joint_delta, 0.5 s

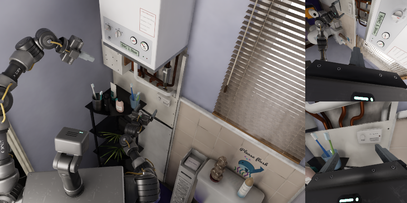R joints 33 8 -30 68 53 -24 6, 757 -349 1099, 85 -52 -6, -51 -85 7, 110. L joints 146 4 -138 56 27 61 -102, 575 -56 1661, 16 -76 -63, 32 -56 76, 0. Torso joints 915. Camera -424 -174 2448, 67 -12 -73, -11 -99 6

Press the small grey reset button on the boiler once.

L400517603521301248337501
